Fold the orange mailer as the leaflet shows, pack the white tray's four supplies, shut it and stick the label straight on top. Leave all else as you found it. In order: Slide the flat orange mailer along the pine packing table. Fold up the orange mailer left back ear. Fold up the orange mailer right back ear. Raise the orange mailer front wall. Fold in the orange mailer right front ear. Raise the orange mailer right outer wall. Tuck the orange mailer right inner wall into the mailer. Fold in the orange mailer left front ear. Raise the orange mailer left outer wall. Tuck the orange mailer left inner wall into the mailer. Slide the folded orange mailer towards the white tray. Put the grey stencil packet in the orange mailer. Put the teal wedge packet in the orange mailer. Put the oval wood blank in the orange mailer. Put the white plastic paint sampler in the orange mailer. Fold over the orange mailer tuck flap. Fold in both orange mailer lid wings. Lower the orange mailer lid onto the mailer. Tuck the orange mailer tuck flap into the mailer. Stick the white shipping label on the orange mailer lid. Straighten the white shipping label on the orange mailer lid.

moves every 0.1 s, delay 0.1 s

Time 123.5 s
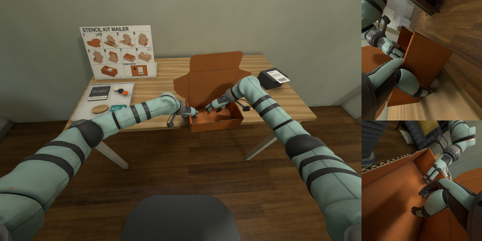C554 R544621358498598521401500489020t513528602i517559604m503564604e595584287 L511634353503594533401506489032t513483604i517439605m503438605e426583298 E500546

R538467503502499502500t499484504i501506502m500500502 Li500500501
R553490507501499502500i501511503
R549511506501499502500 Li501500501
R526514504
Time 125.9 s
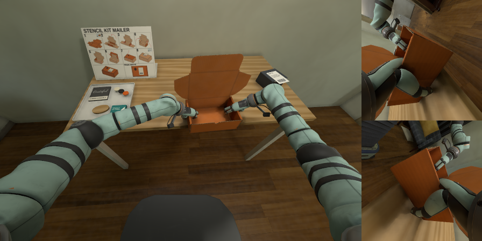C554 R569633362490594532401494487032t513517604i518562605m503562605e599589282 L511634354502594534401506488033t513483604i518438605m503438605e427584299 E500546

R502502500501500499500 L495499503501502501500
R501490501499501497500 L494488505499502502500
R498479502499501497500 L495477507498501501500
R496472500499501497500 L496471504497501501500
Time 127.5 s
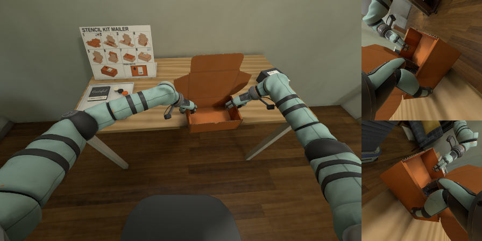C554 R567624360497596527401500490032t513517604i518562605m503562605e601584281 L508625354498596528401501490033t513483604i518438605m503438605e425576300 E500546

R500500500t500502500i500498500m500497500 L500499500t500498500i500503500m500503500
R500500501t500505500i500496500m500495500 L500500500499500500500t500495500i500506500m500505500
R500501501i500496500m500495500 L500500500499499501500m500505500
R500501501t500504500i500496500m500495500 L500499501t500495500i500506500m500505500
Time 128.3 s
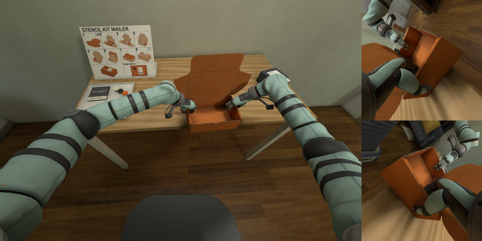C554 R567625361497596527401500490017t513524604i518555605m503553606e600584282 L508625355497596527401500489016t513476605i518449606m503447605e426575301 E500546

R499494499t500504500i500495500m500494500 L499494499t500496500i500506500m500506500
R499490499t500504500i500495500m500494500 L499490499t500495500i500501500m500506500
R500491499t500504500i500495500m500499499 L499492499t500495500m500506500
Rt500504500i500495500 Lt500495499i499507498m500503499
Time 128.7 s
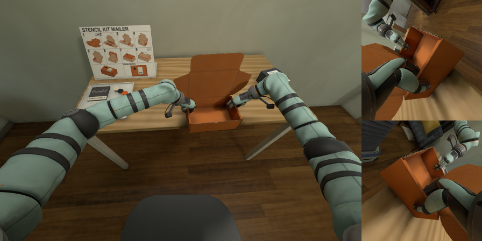C554 R567623361497596527401500490008t513528604i518550605m503549607e601583282 L508623354497596527401500489008t513472605i518452606m503452606e426574301 E500546

R499498498t500504499i500497499m500495498 Lt501485494i498515494m501507496
Rt501514495i499490496m500490497 Lt503476488i498521490m501510493
Rt503524489i498484492m501487495 Lt504472486i498521489m501511493
Rt503527487i498482491m501487494 Li499521490m500511494
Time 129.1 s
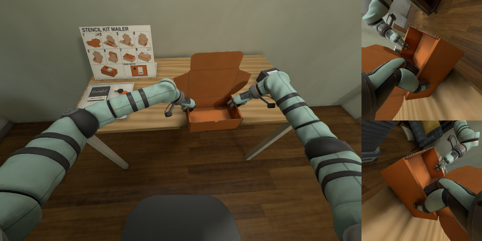C554 R567623361497596527401500490005t513530604i518548605m503548606e601583282 L508623355497596527401500489004t513471604i517454605m504454605e426574301 E500546

Rt503527486i499482491m501486493 B506501501
B517504503
Lt503473487 B529506505
B539508507
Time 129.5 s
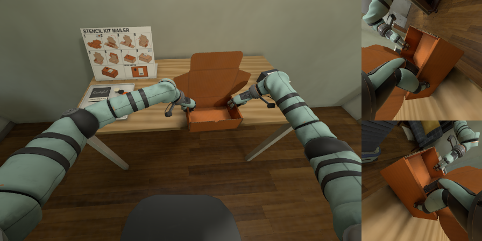C554 R567622362497596528401500490003t513530604i520546605m501546606e599584288 L508622356497596528401500489004t513470604i518454606m503454605e425575306 E500546

R499501504500500499500 B547510509
B553511510
B555512510
B555512510
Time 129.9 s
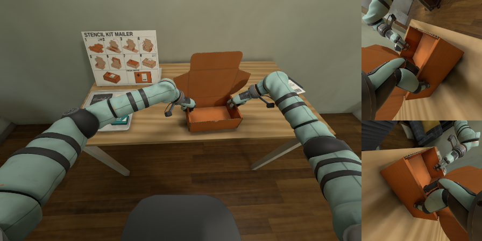C554 R567623361497596528401500489003t513530604i520546605m501546606e600583286 L508623355497596527401500489004t513470604i518454606m502454605e425574304 E500546

B552511510
B546510509
B537508507
L499497496 B527505505
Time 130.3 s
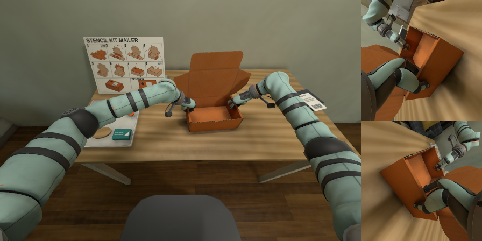C554 R567623360497596527401500489003t513530604i520546605m501546606e601583282 L508623354497596527401500489004t513470604i518454606m502454605e425574301 E500546

B515503502
hold
hold
hold
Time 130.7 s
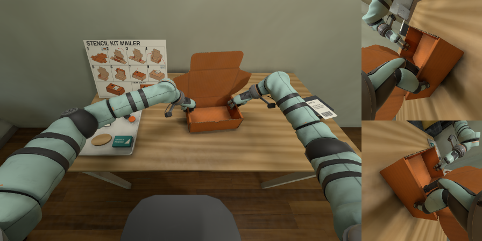C554 R567623360497596528401500489003t513530604i520546605m501546606e602583281 L508623354497596527401500489004t513470604i518454606m502454605e426574300 E500546

R500499500
Ri496482491m504486493
hold
hold
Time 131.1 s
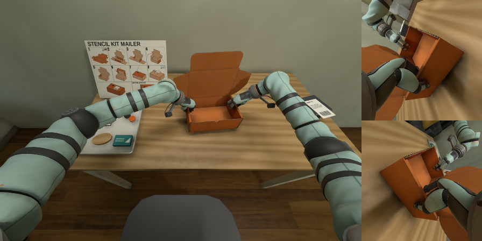C554 R567623361497596528401500489003t513530604i519546605m500546606e601583282 L508623354497596527401500489004t513470604i518454606m502454605e426574301 E500546

hold
hold
hold
R483498491500501500500 L482499493500501500500
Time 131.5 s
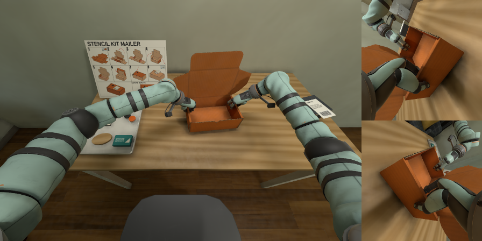C554 R567623361497596528401500489003t513530604i518546605m500546606e601583282 L508623355497596527401500489004t513470604i518454606m502454605e426574301 E500546

R467498482500503500500 L465498487500503500500
R460497480500503500500 L458498486500503500500
R459497483500503500500 L457498489500503500500
R459499485500503500500 L457499491500503500500
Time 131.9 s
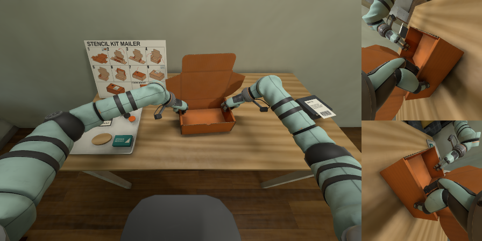C554 R554622355499596528400501492003t513530604i518546605m501546606e601588279 L495622350498596528400500493004t513470604i518454606m502454605e410574296 E500546

R459499486499503501500 L457500492500503500500
R459499485499503501500 L458499492499503500500
R459498485500503500500 L458499491499503500500
R459498485500503500500t502528486m504485492 L457499490500503501500
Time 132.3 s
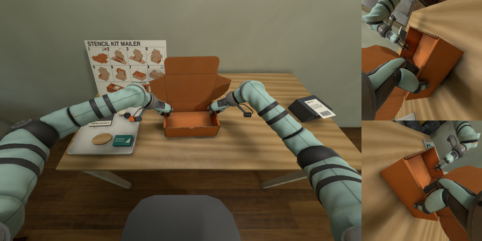C554 R536623349500596527400500497003t513530604i518546605m501546606e597591280 L477622347500596528400501497004t513470604i518454606m502454605e396573288 E500546

R462499486500503501500 L460499491500503501500
R477503490 L476503495
R493506496m503486493 L492508498
R501505499 L499505499
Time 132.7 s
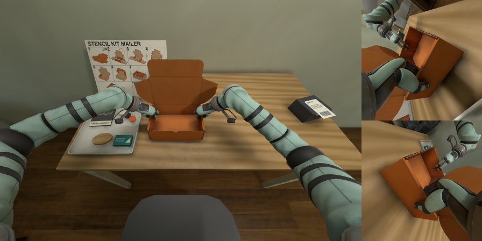C554 R523624344500596527400500500003t513530604i518546605m502546606e593594281 L464624345500596528400500500004t513470604i518454606m502454605e391573283 E500546

hold
Rm504485491
hold
hold
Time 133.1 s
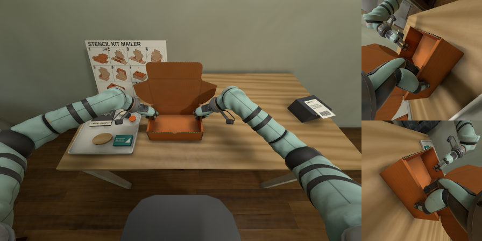C554 R523624345500596528400500500003t512530604i518546605m502546606e593594281 L464625345500596528400500500003t512470604i518455606m502454605e390573283 E500546

Rm502488494 Lt501479491i499515493m501508496
Lt501492499i500496500m500498500
Rm500490495 Lt500523503i501466500m499473502
Rm496493497 Lt501551492i502446491m498449494
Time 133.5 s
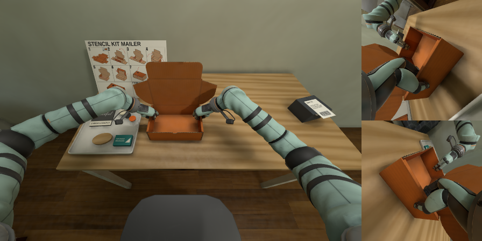C554 R523624345500596528400500500003t513530604i519546605m508546606e593594281 L463625345500596528400500500006t512470604i517452606m502452605e390573283 E500546

Lt501555488i501443483m501445488
Rm498491496 Lt500541484i500463483m502458484
Rt503528486m500488494 Lt500522487
Lt500509493i500494496
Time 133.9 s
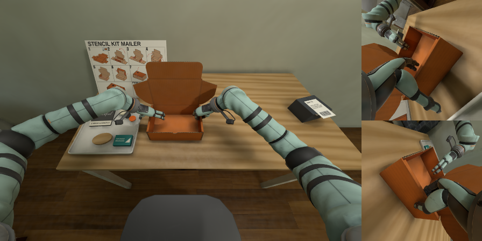C554 R523624345500596528400500500003t512530604i518546605m504547606e593594281 L463625345500596528400500500081t513525595i518394592m502395595e390573283 E500546

hold
Rt501515494i499491496m500494497 L499484499t500499500m500501501
Rt499500500i500500501m499500500 L495457497t500495504i500503502m500503502
Rt500499500i500501500m500501500 L487451495499493499500t500499501i500501501m500501500
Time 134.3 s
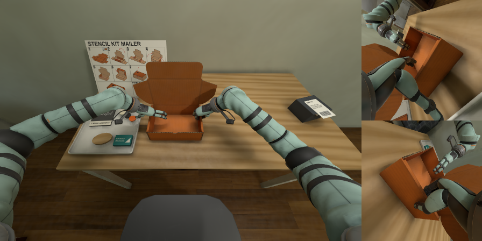C554 R523624345500596528400500500004t512530604i518546605m504547606e593594281 L463620344500596528400500500081t513530591i518390590m503390592e388568283 E500546

Rt500499500i500501500m500502500 L477468495498482498500t500495504i500505503m500502501
Rt500498500i500502499m501502500 L472485496497472497500t500501499i500501501m500500501
Rt500498500m500503500 L472494496497467497500t500498501i500502501m500502501
R501485495t500491500i500509500m500510499e502497501 L474498496497465497500t500495503i500504502m500503501
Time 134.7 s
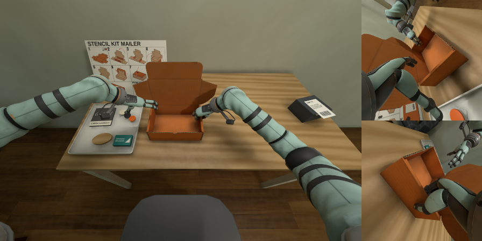C554 R523625344500596527400500500009t512528604i519549605m504549606e593594280 L452608343495597524405503469081t513526593i518394592m503392593e379559275 E500546

R503459488500501500500t501489500i499514500m499512499e511486505 L475499497497464497500t500502499i500499500m501500500
R514447481500502502500t501492500i499510500m499509499e523479501 L475500498497464497500m500499500
R529452474499503504500 L475501499497464497500
R541460469499504505500 L475502501497464497500
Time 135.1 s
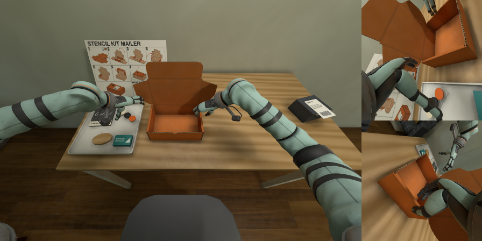C554 R528608338499596528400498502030t513518604i518561605m503560605e603587278 L441609342489598514435504424081t513527593i518393592m503393594e375557269 E500546

R547467467499504505500 L475503503497464497500
R538477474498502504500 L475505504497464497500
R518489487 L476506506497464498500
L475507507498463498500
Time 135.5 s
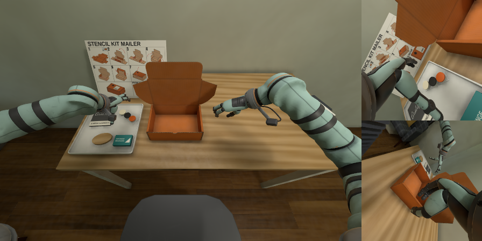C554 R543597327494596527401492507030t513518604i518561605m503561605e617580267 L429611343489599503485502401081t513528592i518392592m503393594e375559270 E500546

L475508508499463499500
L476507507500464500500
L477506505501464500500
L476506505501464500500
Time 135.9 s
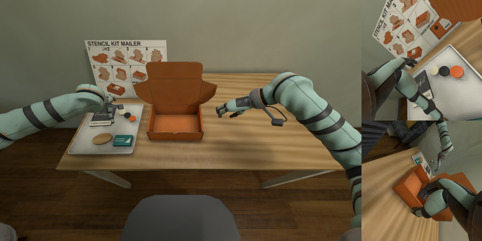C554 R544596327494596526401492507030t513518604i518561605m503561605e617580267 L418614346492600497540501408081t513528592i518392592m503393594e378562273 E500546

L476507505501464500500
L477508506501463500500
L477507506501463500500
L477507506500464500500
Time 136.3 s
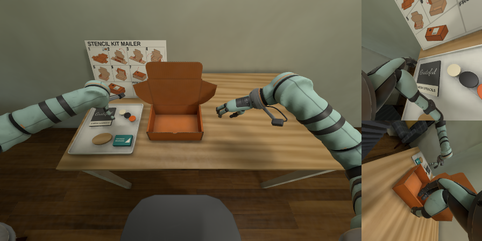C554 R544596327494596526401492507030t513518604i518561605m503561605e617580267 L407618349495600495583501444081t513528592i518392592m503393594e384566280 E500546

L477507506500464499500
L477511505501466499500
L479519505501471500500
L485519503500480500500
